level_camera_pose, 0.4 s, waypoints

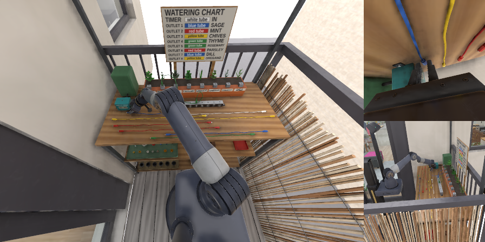R -371 672 572, -71 71 0, -1 -1 -100, 18. Base. Camera 697, 0 81 58, 100 0 0
R407668393429571500499499400018 B500500500

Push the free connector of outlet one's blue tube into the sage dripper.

R406671393429570501499500400018
